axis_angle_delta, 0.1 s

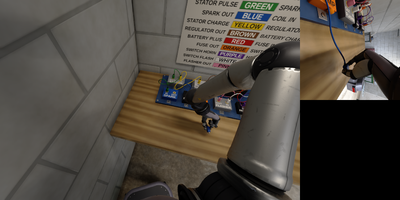R 318 -364 54, -44 8 -89, -16 -99 0, 4, tips 13 27 104, 13 49 106, 6 38 55, -9 35 50. Base. Head -14 52. Camera 125 -21 615, 60 -15 -78, -25 -97 0

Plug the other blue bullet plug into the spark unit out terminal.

position: 2.8 2.6 2.2; rotation: -0.16 -0.96 -0.24 16.5; gripper: 0.0; thumb: 0.1 0.6 -0.2; index: 0.1 -0.6 -0.2; middle: 0.0 0.0 0.0; ring: 0.0 0.0 0.0
base: 0.0 0.0 0.0
